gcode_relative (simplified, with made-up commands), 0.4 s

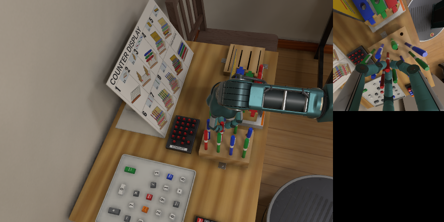R 479 132 145, 0 0 -100, -76 65 0, 11, tips 0 -14 152, 11 7 153, -12 7 153. Base. Camera 261 578 936, 40 -41 -82, -81 -58 -11

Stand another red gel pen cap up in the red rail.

G91 G1 X0.0 Y0.0 Z18.0 A0.0 B0.0 C0.0 S14.3
M100 (thumb) 0.0 21.0 -14.7
M100 (index) -25.8 -14.2 -21.9
M100 (middle) 25.1 -14.8 -22.3
